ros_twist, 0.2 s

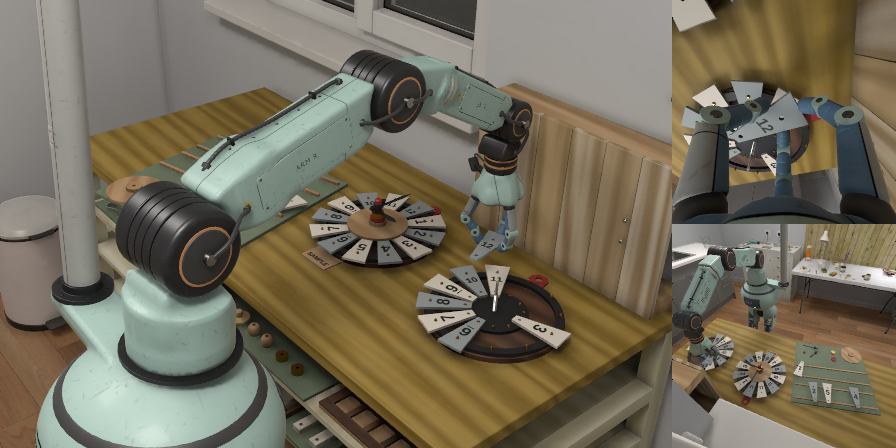R 677 88 90, 3 0 -100, 71 -70 2, 39, tips 0 -27 146, 23 13 146, -25 14 146. Base. Camera -417 -881 974, 51 69 -51, 80 -60 0

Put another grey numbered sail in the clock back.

twist: {linear: {x: 0.058, y: -0.202, z: -0.066}, angular: {x: 0.00, y: -0.03, z: -0.19}}
gripper: {position: 0.024}
thumb: {thumb_x: 0.000, thumb_y: 0.000, thumb_z: 0.000}
index: {index_x: 0.000, index_y: 0.000, index_z: 0.000}
middle: {middle_x: 0.000, middle_y: 0.000, middle_z: 0.000}
cmd_vel: {linear: {x: 0.000, y: 0.000}, angular: {z: 0.00}}
